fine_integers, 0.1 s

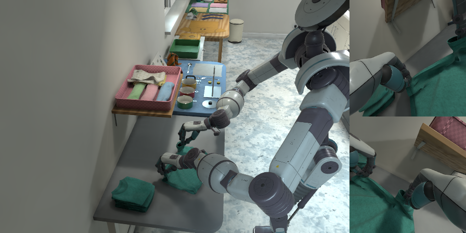R 618 -20 839, 41 8 -91, 91 -4 40, 0, tips 18 50 153, 30 60 154, 4 59 154. L 686 186 800, 31 -9 -95, -90 30 -32, 0, tips 22 -58 149, 30 -70 154, 6 -67 152. Base. Camera 456 1285 1892, 13 -82 -56, -99 -15 -1
61790,-2017,83856,20496,19981,5203,0,1796,5018,15294,2966,6043,15422,368,5940,15372,68598,18568,79975,-17031,23716,-3836,0,2250,-5820,14930,2983,-6986,15374,638,-6721,15243,0,0,0

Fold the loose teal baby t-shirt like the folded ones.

60540,-1640,83307,20646,19621,5300,0,2494,8196,13881,2795,3916,14438,642,5069,14925,68197,18747,79655,-16884,23693,-4016,0,2536,-7636,14088,2908,-5191,14580,672,-6165,14979,12,0,1
